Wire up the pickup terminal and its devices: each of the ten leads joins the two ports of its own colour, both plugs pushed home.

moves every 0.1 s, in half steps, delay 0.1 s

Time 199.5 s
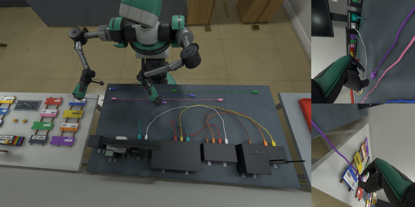C565 R342714367431572506491500400004t515533624i516560626m506545563r490543556l478542551e345666465 L493724357570572496506500600014t515473625i515433625m506457574r490459566l479461559e536648385

L502528502
L500518500e492502499
L500510500e496500499
L500504502e498500500
Lt501500500
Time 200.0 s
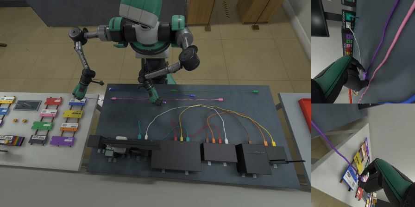C565 R342714366431572506491500400004t515533624i516560626m506545563r490543556l478542551e345666465 L493731358570572496506500600014t514474625i515433625m506457574r490459566l479461559e535651385

L502502500t502496500i500503500
Lt502494500i501505500
hold
Lt501494500i501505500
Lt501495500i501506500
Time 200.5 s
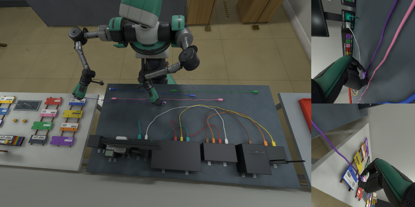C565 R342714367431572506491500400004t515533624i516560626m506545563r490543556l478542551e345666465 L493731358570572496506500600008t514468625i515435626m506457574r490459566l479461559e535652384

Lt500495500
Lt500498499i500503499
Lt501493497i501509497m500500499r500500499
Lt501487495i502515495m500500497r500500497l500500497
Lt502482494i503519494l501500497
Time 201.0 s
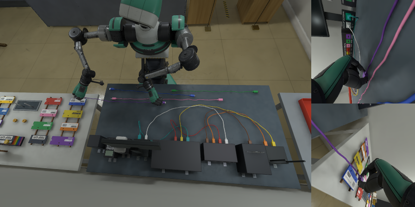C565 R342714367431572506491500400004t515533624i516560626m506545563r490543556l478542551e345666465 L493731358570572496506500600003t515465624i515438626m506456574r490459566l479461559e535652384

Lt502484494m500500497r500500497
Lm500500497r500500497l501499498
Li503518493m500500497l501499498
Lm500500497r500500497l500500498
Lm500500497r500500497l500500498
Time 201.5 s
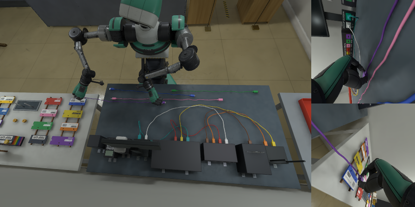C565 R342714367431572506491500400004t515533624i516560626m506545563r490543556l478542551e345666465 L493731358570572496506500600002t515464624i515439626m506456569r490460561l479460555e535652384

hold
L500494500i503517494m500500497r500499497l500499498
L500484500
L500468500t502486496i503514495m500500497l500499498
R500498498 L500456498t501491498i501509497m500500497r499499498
